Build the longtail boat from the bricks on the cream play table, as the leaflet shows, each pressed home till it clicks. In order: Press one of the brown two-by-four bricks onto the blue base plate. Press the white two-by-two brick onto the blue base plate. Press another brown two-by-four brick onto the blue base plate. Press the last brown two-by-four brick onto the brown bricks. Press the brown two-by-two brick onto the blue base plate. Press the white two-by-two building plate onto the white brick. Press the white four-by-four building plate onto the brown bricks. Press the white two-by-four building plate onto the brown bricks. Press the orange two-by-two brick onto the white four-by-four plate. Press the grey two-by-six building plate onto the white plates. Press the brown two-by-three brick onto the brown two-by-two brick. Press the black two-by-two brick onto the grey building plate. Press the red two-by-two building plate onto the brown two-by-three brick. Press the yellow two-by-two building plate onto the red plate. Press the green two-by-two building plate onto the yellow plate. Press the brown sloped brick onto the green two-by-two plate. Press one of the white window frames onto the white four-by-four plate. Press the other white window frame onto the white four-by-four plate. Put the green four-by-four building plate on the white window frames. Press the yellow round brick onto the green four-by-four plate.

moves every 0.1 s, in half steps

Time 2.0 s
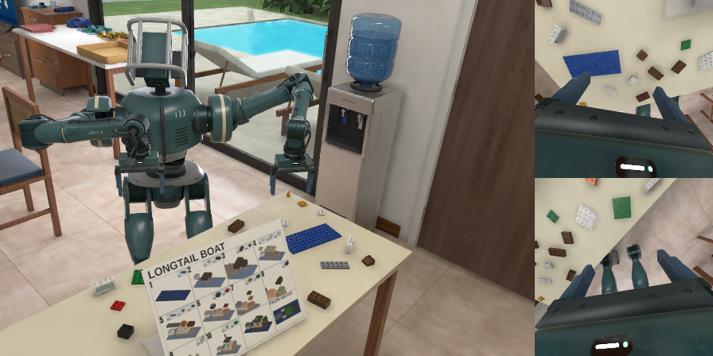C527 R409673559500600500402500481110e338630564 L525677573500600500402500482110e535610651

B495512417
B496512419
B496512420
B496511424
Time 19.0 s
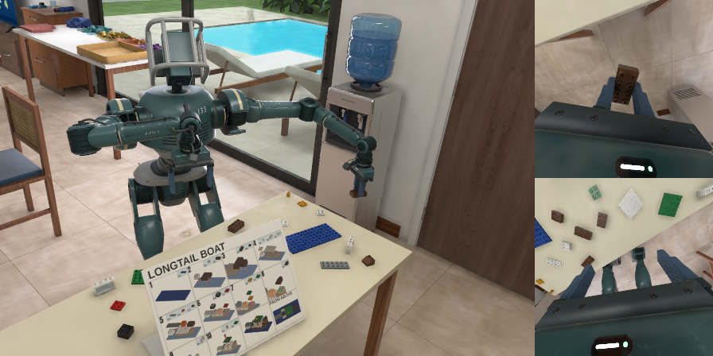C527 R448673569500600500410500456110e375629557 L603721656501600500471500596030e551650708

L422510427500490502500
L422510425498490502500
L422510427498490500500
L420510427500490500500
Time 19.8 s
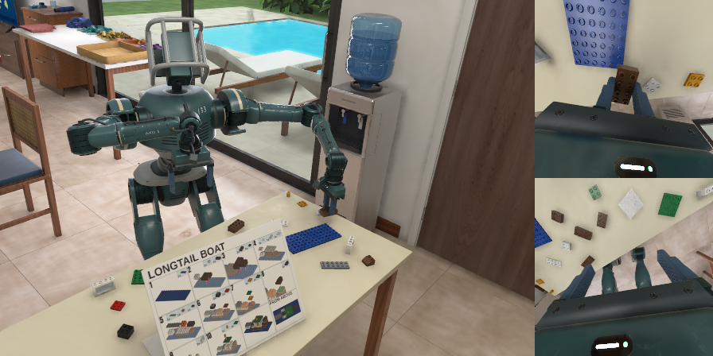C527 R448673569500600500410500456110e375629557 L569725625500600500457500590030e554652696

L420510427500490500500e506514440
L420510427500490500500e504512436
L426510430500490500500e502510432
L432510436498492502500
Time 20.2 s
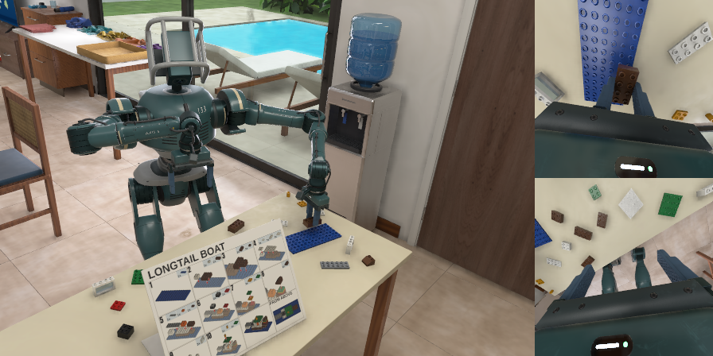C527 R448673569500600500410500456110e375629557 L554727611500600500451500587030e555655682

L450516454498494502500
L471522473500496500500
L490516490
L498506498
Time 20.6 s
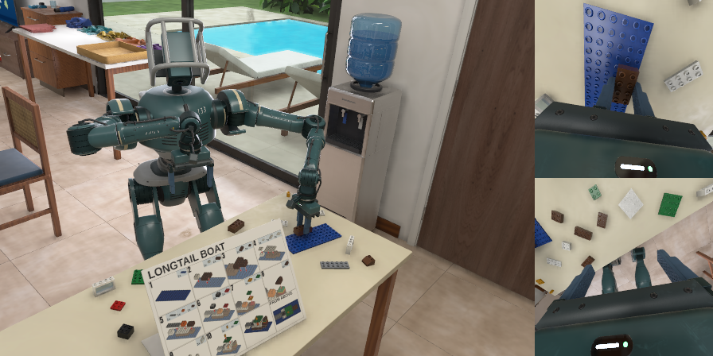C527 R448673569500600500410500456110e375630557 L545730602500600500448500585030e555657674

hold
hold
hold
L506504496
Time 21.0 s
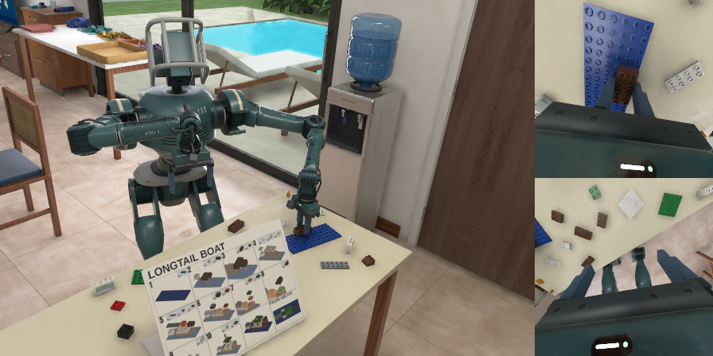C527 R448673569500600500410500456110e375630557 L545730602500600500448500585030e555657675

L510508492500498500500
L508512492
L504512494
L502508496
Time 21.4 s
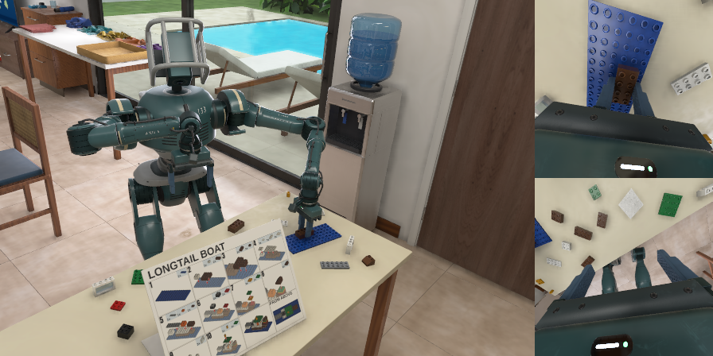C527 R448673569500600500410500456110e375630557 L546733601500600500447500585030e554658673

hold
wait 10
L502508500
L502514500
L500520500
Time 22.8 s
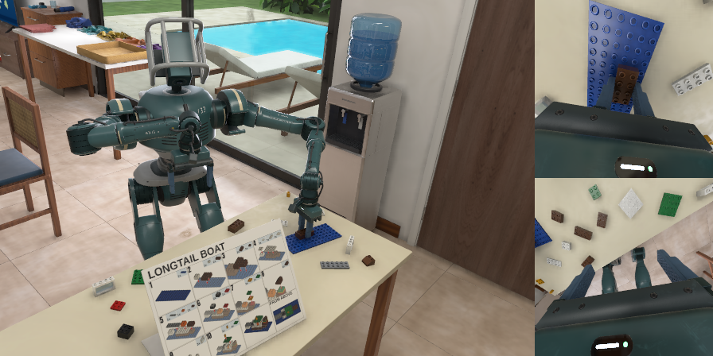C527 R448673569500600500410500456110e375629557 L546733601500600500447500585030e554658673

L500526500
L500526500
hold
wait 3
L500510500
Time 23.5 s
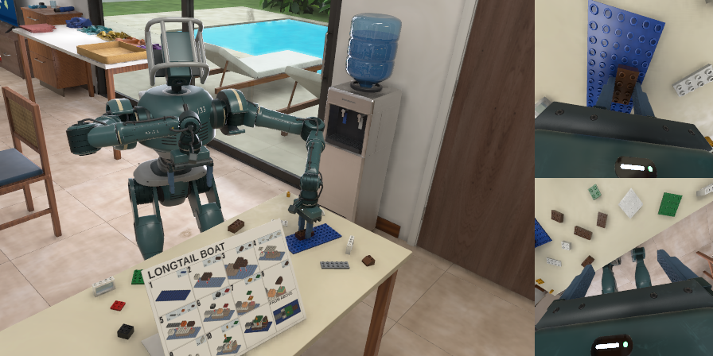C527 R448673570500600500410500456110e375630557 L546734601500600500447500585030e554659673

L500502500500500500511
L500500500
hold
hold
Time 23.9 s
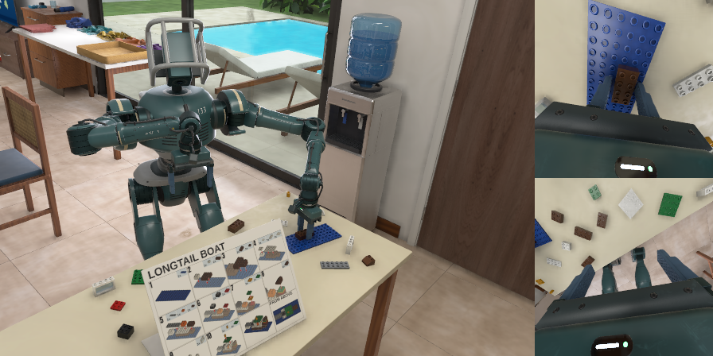C527 R448673569500600500410500456110e375630557 L546734601500600500447500585041e554659673

hold
hold
L498476500
L494452500500502500513
L480450497500510500500
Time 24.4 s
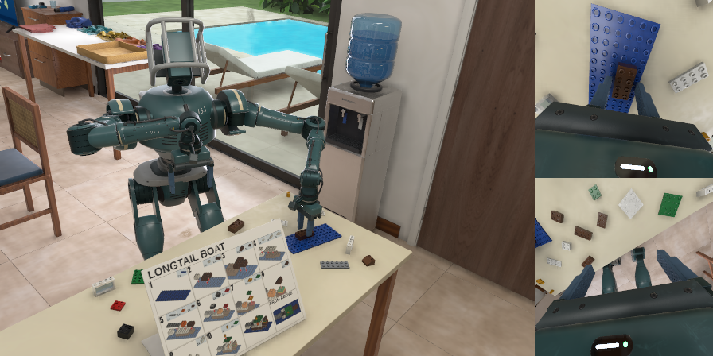C527 R448673569500600500410500456110e375629557 L546729601500600500448500585044e554657674

L458466495500518500500
L428482492500530500500e497492478
L404494489500542500500e495496466
L392502488500548500500e493504458
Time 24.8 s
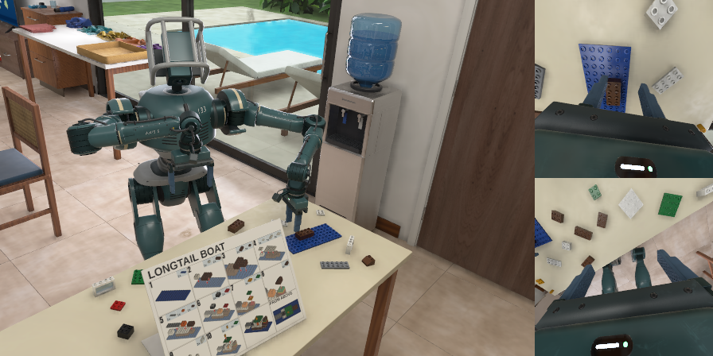C527 R448673569500600500410500456110e375629557 L532724599500600499467501594054e554656670

L390504490502548502500e488508448
L398502489502544502500
L412502491500538500500
L438514494500526500500
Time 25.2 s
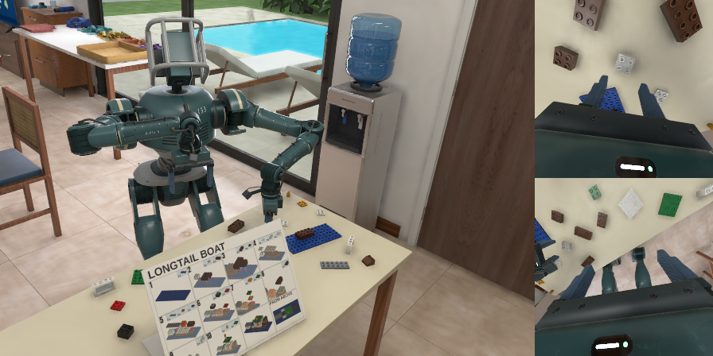C527 R448673569500600500410500456110e375629557 L510725597500600500499500600054e551657659

L466522497500514500500
L488518498
L496508500500502502500
L500500500
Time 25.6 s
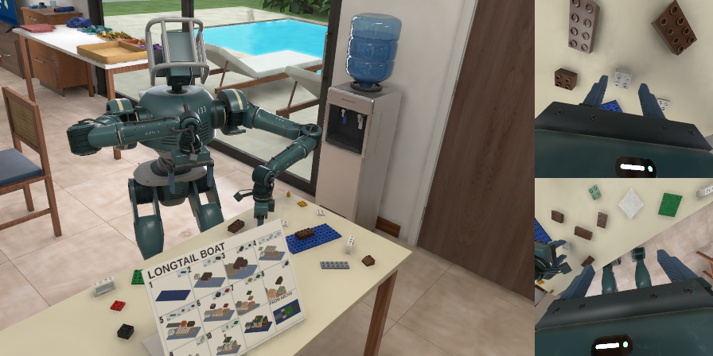C527 R448673569500600500410500456110e375629557 L505728597500600500506500600054e550659656

hold
hold
hold
L504514496500502500500
L506528494500504500500
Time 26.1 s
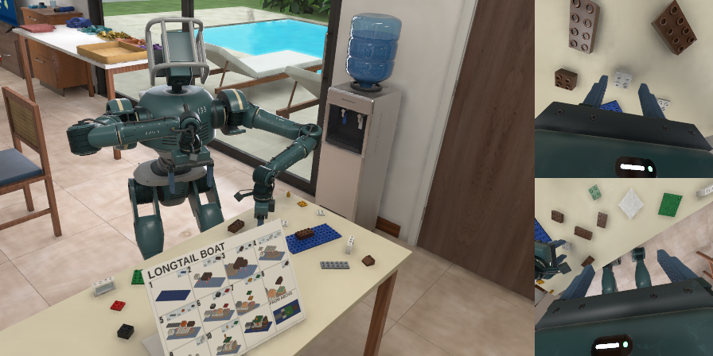C527 R448673569500600500410500456110e375629557 L506729596500600500506500600054e550660656

L504536496
L500534498
L500522500
hold
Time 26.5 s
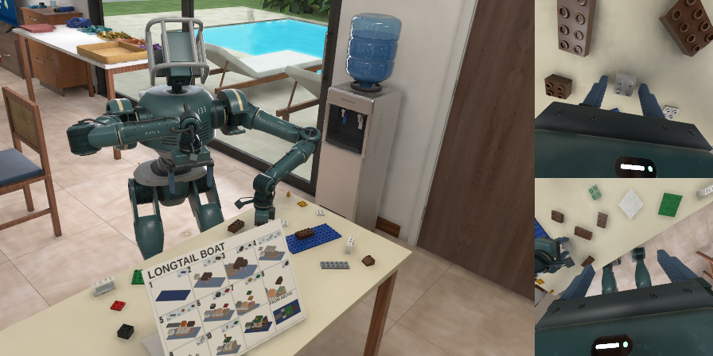C527 R448673569500600500410500456110e375629557 L506735596500600500508500600054e549663655

hold
L500500500500500500460
L500500500500500500460
L500500500500500500462
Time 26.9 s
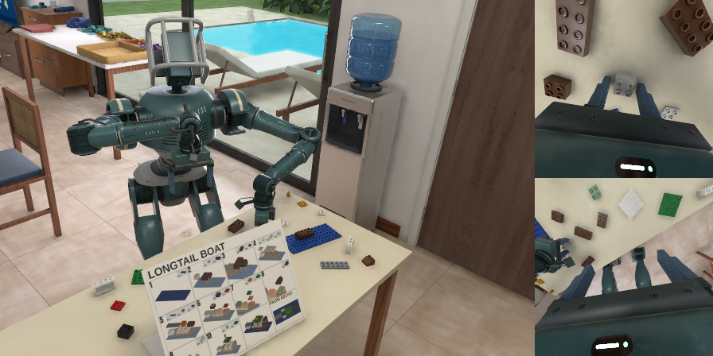C527 R448673569500600500410500456110e375629557 L506735596500600500508500600041e549663655

hold
hold
hold
hold
hold
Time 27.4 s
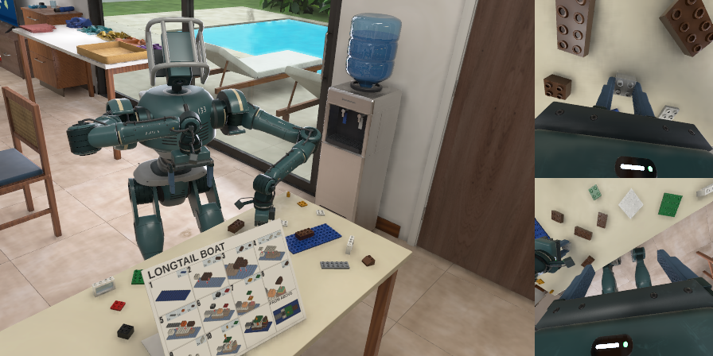C527 R448673569500600500410500456110e375629557 L506735596500600500508500600030e549663655

L504478498500498500500
L510458496500494500500
L528456489500480500500
L549468482500464500500e508476512
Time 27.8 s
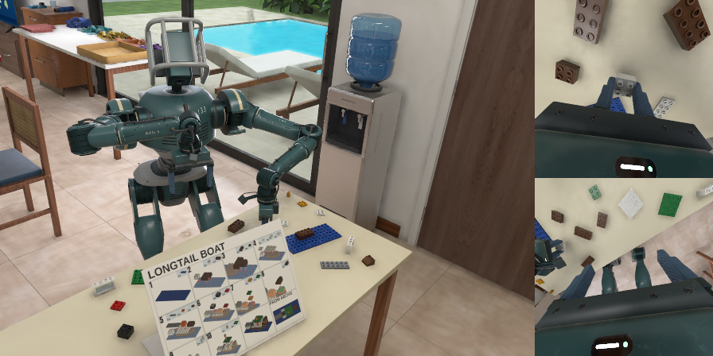C527 R448673569500600500410500456110e375629557 L510728594500600500497500600030e550660656

L571476476500448500500
L581478471500442498500
L579480473500444498500
L567486478500454500500
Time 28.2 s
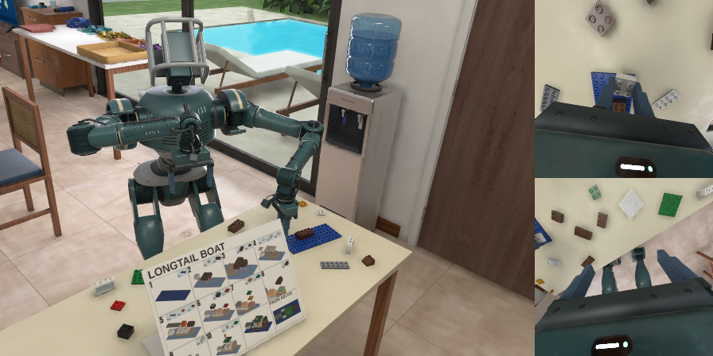C527 R448673569500600500410500456110e375629557 L527724589500600500458500591030e551657659

L544502485500468500500
L524514491500482498500
L510514496
L502506500498498500500
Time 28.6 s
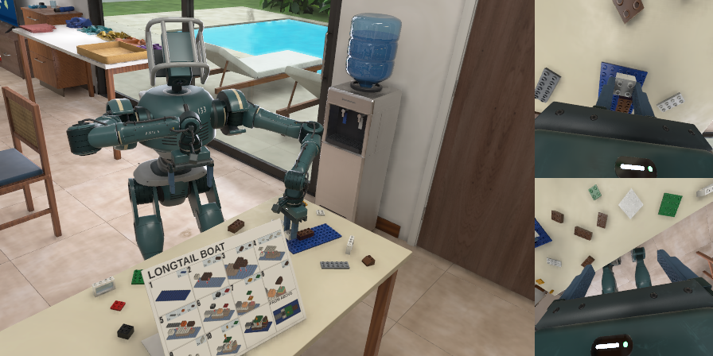C527 R448673569500600500410500456110e375629557 L532725587500600500448500585030e551658658

hold
L500500500500500500500
hold
hold
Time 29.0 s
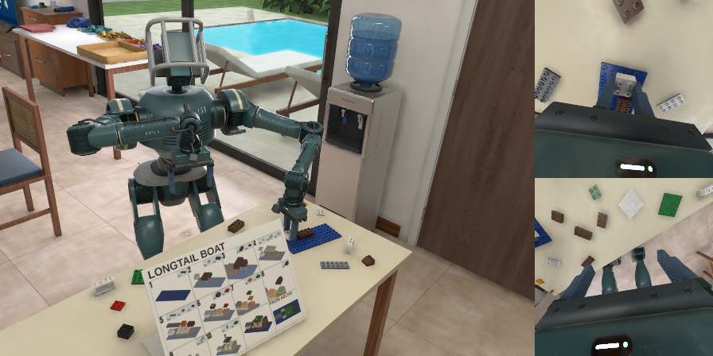C527 R448673569500600500410500456110e375629557 L532725587500600500447500585030e551658658

hold
L500514500
L502530498
L502536498
